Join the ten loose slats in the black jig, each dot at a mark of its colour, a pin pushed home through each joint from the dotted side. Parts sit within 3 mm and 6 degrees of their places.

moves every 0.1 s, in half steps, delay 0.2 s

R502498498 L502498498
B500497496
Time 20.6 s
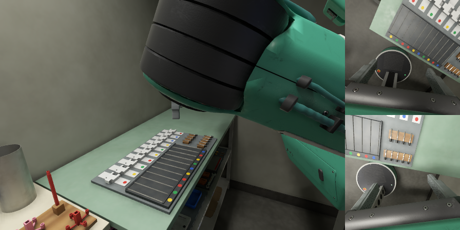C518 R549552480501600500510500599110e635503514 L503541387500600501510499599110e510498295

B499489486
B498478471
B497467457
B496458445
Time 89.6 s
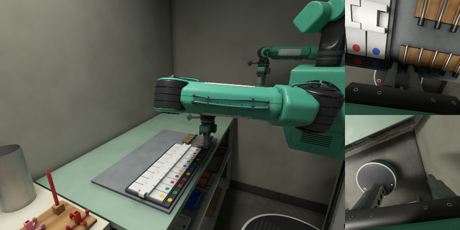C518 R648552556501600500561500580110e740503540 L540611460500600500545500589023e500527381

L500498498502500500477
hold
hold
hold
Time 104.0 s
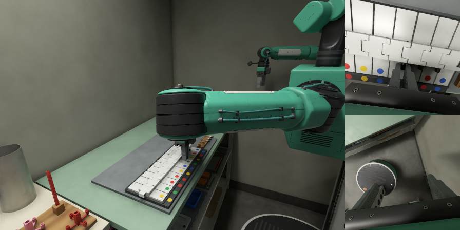C518 R648552556501600500561500580110e740503540 L510609429500600500546500589010e505528340

hold
L498500498500498500512
hold
hold
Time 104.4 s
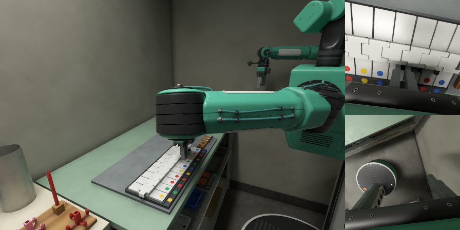C518 R648552556501600500561500580110e740503540 L509609430500600500546500589010e505528340

hold
L502494498
L502476498
L503460505e502480502
L513466536e490478535
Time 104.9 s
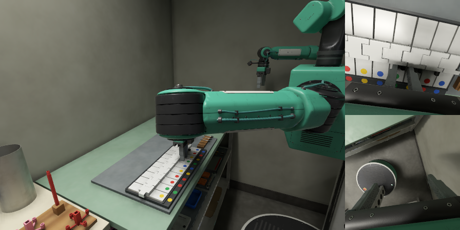C518 R648552556501600500561500580110e740503540 L509609430500600500545500589022e505528340

L525484573e479480582
L535496601500502500500
L537500613
L541500616
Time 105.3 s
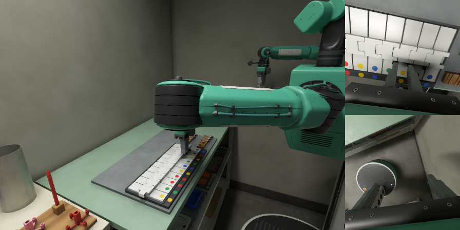C518 R648552555501600500561500580110e740503540 L511603437500600500545500589022e503524348

L541498614e495496625
L540498609e503494620
L536500605
L526508577
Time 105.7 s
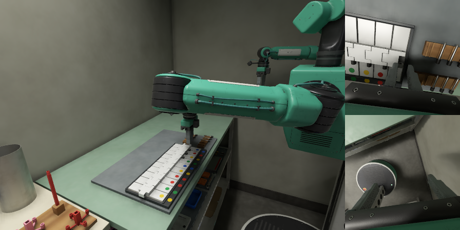C518 R648552556501600500561500580110e740503540 L520603464500600500546500589022e500522381

L517514547
L507510519
hold
hold
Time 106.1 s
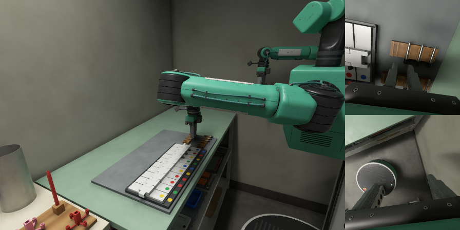C518 R648553556501600500561500580110e740503540 L525605480500600500546500589022e502524394

hold
L499510496
L499520496
L499526496
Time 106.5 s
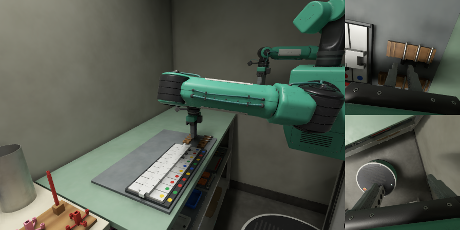C518 R648552556501600500561500580110e740503540 L525605480500600501546500589022e502524393

L500522498
L500512498
L500504498500500500479
hold
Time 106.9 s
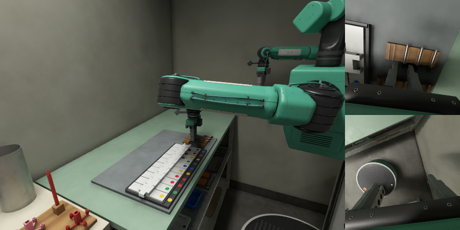C518 R648552556501600500561500580110e740503540 L525610480500600501546500589022e501527394

hold
hold
L500496498
L500478498
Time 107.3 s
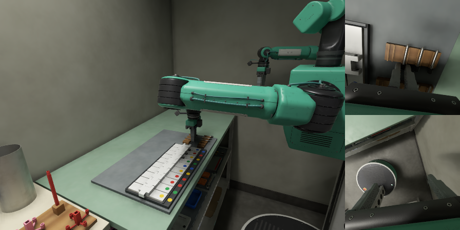C518 R648552556501600500561500580110e740503540 L525610480500600500546500589010e501527394

L499460492
L494462459
L488476419e490480422
L483490388e490486395
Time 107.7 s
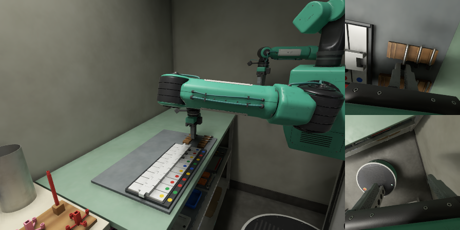C518 R648553556501600500561500580110e740503540 L525605479500600501546500589010e501525393

L481496378
L483500374
L483498374
L481498374
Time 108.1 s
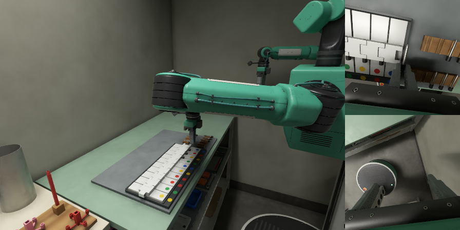C518 R648552556501600500561500580110e740503540 L521604456500600501546499589010e500522372

L481500376e529510367
L481502376e539512366
L483504386e545518382
L490518422
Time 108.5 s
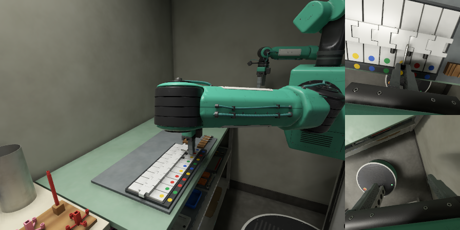C518 R648552556501600500561500580110e740503540 L517604430500600501546499589010e504525344

L494530461
L498524488
hold
hold
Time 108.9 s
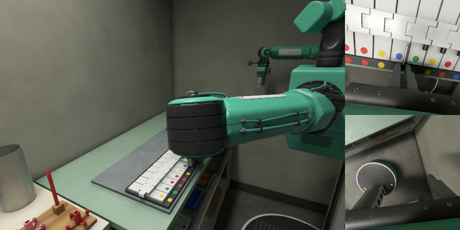C518 R648552555501600500561500580110e740503540 L515608416500600500546500589010e511529326

hold
hold
hold
hold
L502498500
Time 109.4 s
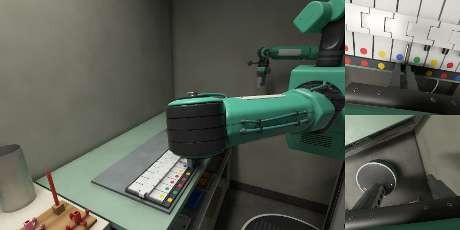C518 R648552556501600500561500580110e739503540 L515609415500600500546500589010e511529326

hold
L500500500
L500500500
hold
L500498500
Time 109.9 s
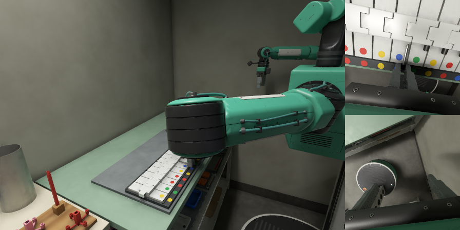C518 R648552556501600500561500580110e739503540 L515609416500600500546500589010e511529326

L496498499
L491498503
L487500506
L478500511
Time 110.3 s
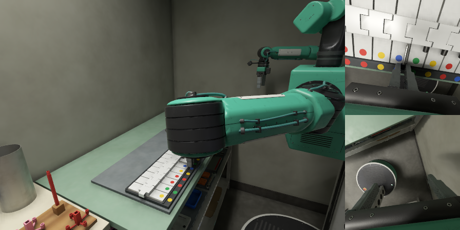C518 R648552556501600500561500580110e739503540 L514609416500600500546500589010e510529326

L469498515
L465498517
L467498515
L476500512
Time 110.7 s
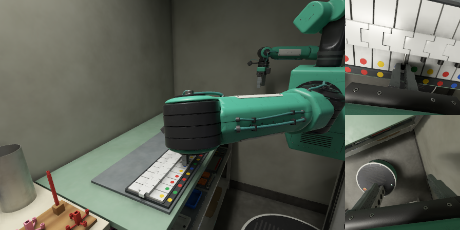C518 R648552556501600500561500580110e739503540 L508609419500600500546500589010e509529330

L485500508
L491500503
hold
hold
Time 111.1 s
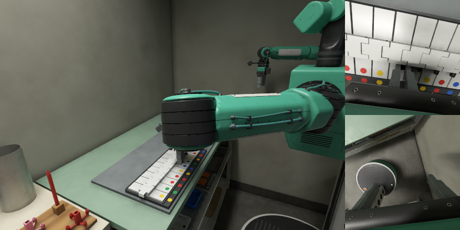C518 R648552556501600500561500580110e739503540 L505609421500600500546500589010e508529332

L498500500502500500512
hold
hold
L500498498500500502500
L500488498e500488500
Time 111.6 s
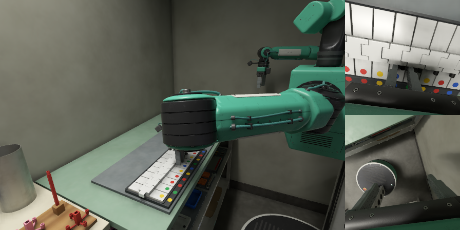C518 R648552556501600500561500580110e739503540 L504609421500600501546499589022e508529332

L502468498
L516460515
L540474545
L560490572
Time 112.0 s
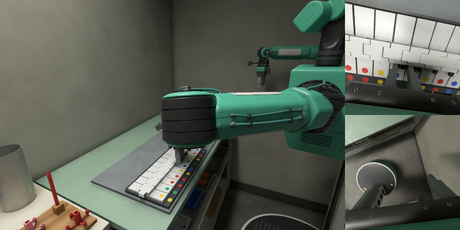C518 R648552556501600500561500580110e740503540 L504606421500600501546500589022e508527331

L573498588e468480602
L580500594e472478617
L583498592e479482622
L581498592
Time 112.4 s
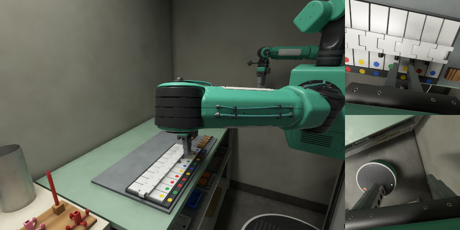C518 R648552556501600500561500580110e739503540 L517603438500600500546500589022e502522352

L580498594
L579500591
L577500591e509496623
L567504575
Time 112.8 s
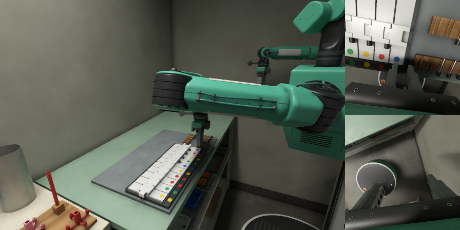C518 R648552556501600500561500580110e739503540 L534603458499600500546500589022e500521379

L547510552
L524512526
L507506509
hold
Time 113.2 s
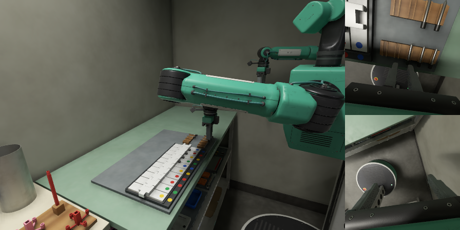C518 R649553556501600500561500580110e740503540 L546604472500600500546500589022e502522396

hold
hold
hold
L501500496
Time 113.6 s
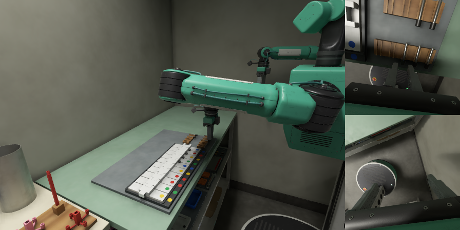C518 R648552556501600500561500580110e740503540 L546605473500600501546500589022e503522396

hold
hold
L499498496
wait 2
L502508498
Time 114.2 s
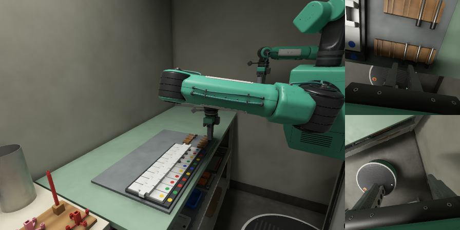C518 R648552556501600500561500580110e740503540 L546605473500600501546500589022e502522396

L502520498
L500524498
L500520498
L500514498
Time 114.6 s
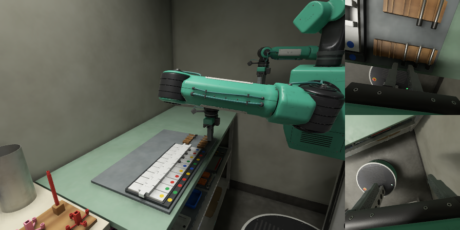C518 R648552556501600500561500580110e740503540 L547608473500600500546500589022e502524396

L500506498500500500479
hold
hold
hold
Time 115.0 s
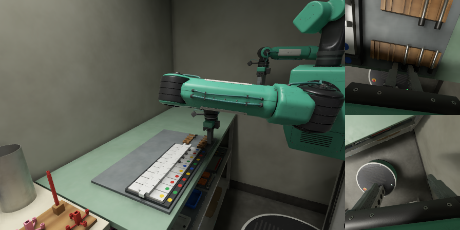C518 R648552556501600500561500580110e740503540 L546611473500600500546500589010e502525397

L500494498
L500478498
L497460491
L479464456e491476444
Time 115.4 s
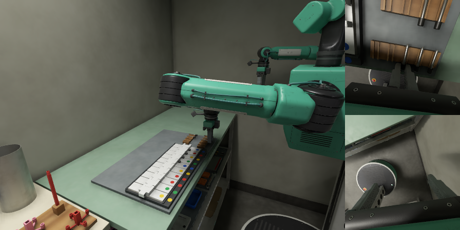C518 R648552556501600500561500580110e740503540 L546610473500600500546500589010e502525397

L456478416e487484405
L441492387e486494370
L432496376e493502351
L431498374e504508343
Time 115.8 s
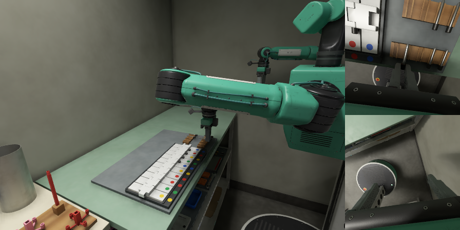C518 R648553556501600500561500580110e740503540 L540604462500600501546499589010e501521386

L434498376e518510349
L433498374e531516343
L433500374e543522345
L431500374e555528355
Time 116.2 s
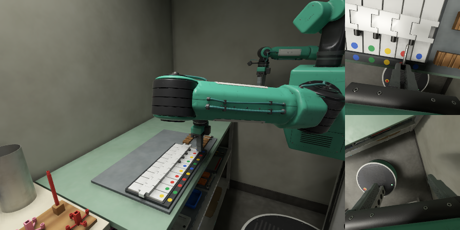C518 R648552556501600500561500580110e740503540 L524604432500600501546499589010e504523345

L435504383e561530372
L454518416e543526418
L477532456
L490526484
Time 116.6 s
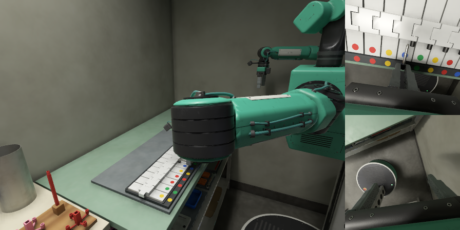C518 R648552555501600500561500580110e740503540 L513605410500600501546499589010e513528322

hold
L500498498
hold
hold
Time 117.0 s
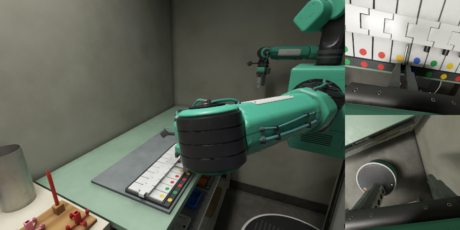C518 R648553556501600500561500580110e739503541 L511609407500600500546500589010e516531317

L498498502
L495498503500498500500
L491498505
L485498508
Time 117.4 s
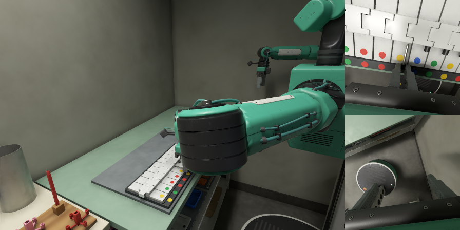C518 R648552556501600500561500580110e740503541 L510609407500600500546500589010e516531317

L474498512
L465498517
L467498519
L471498516
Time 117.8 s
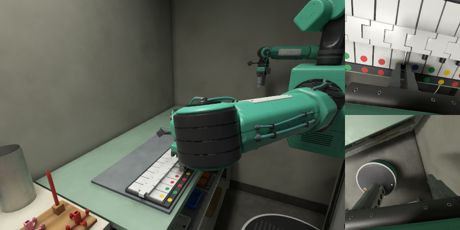C518 R648552556501600500561500580110e740503541 L505609410500600500545500589010e514530320

L480498509
L489498504
hold
hold
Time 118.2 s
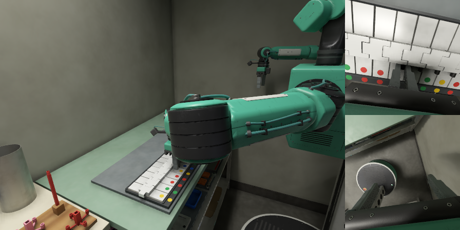C518 R648552556501600500561500580110e740503541 L500609412500600500545500589010e512530323

hold
L500498500502500500512
hold
hold
hold
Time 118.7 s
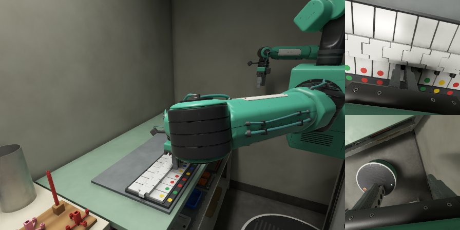C518 R648552556501600500561500580110e740503541 L500609413500600501545499589022e512530323

L500496498
L500478498
L503460505
L517466535e485476534
L531484572e465478571
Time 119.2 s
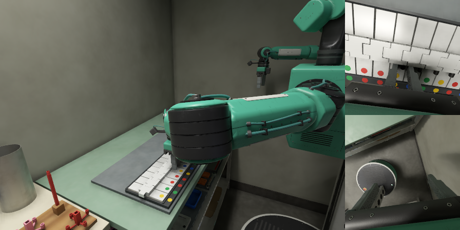C518 R648552556501600500561500580110e740503541 L500607413500600501545499589022e512529323

L539494599e455478604
L543500610
L547500613
L547498613500502500500
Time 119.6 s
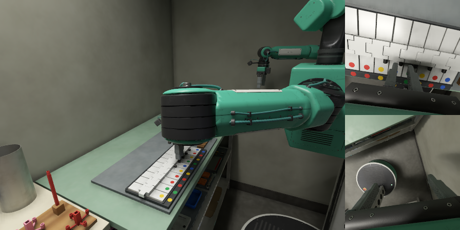C518 R648553556501600500561500580110e740503541 L506603429500600501545499589022e504524341

L547498615e479488632
L545500612e488490628
L545498614e496494627
L545498612
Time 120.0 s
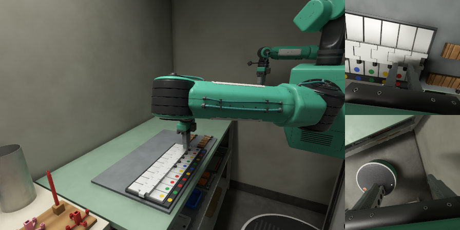C518 R648552556501600500561500580110e740502540 L515603453500600500546500589022e500522368

L545498610
L543500602
L531508576
L519514546
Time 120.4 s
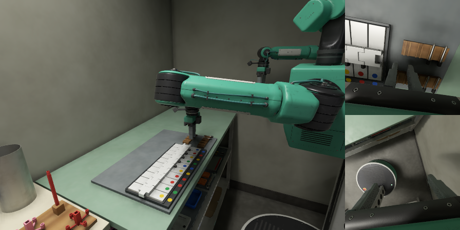C518 R648553556501600500561500580110e740502540 L523603474500600500546500589022e501522388

L509512520
hold
hold
hold
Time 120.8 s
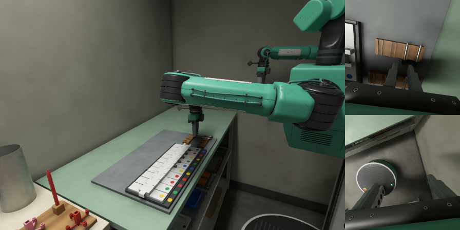C518 R648552556501600500561500580110e740502540 L528605486500600500546500589022e503525400

L498508498
L498520498
L500524498e501508506
L500522498
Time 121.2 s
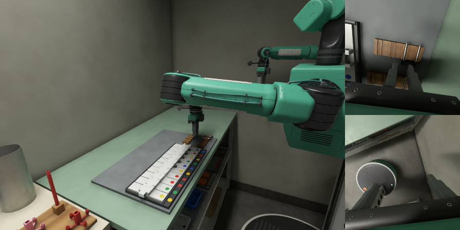C518 R649552556501600500561500580110e740502540 L528606486500600500546500589022e503526401

L500512498
L501506496500500500479
hold
hold
